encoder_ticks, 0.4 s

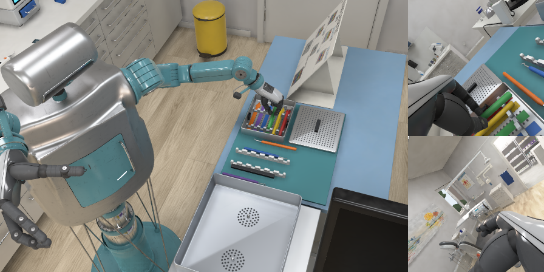R joints 124 38 -65 109 -132 96 -27, 509 -152 706, 83 55 -10, 54 -84 -11, 96, tips 15 -12 123, 21 106 124, 4 106 125. L joints -38 29 63 105 54 -60 -10, 188 664 89, 3 10 -99, -85 -51 -7, 0, tips 15 -36 124, 16 -56 126, 7 -45 65. Torso joints 384. Base. Camera 947 -158 1233, -55 36 -75, 63 77 -9
3463,2479,1308,3289,551,3136,1742,96,15,-12,123,21,106,124,4,106,125,1614,2382,2770,3244,2661,1367,1933,0,15,-36,124,16,-56,126,7,-45,65,384,0,0,2048

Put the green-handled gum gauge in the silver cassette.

3463,2478,1308,3289,551,3136,1742,96,15,-12,123,21,106,124,4,106,125,1608,2423,2769,3153,2736,1336,1891,0,16,-44,122,17,-49,123,7,-45,65,384,0,0,2048
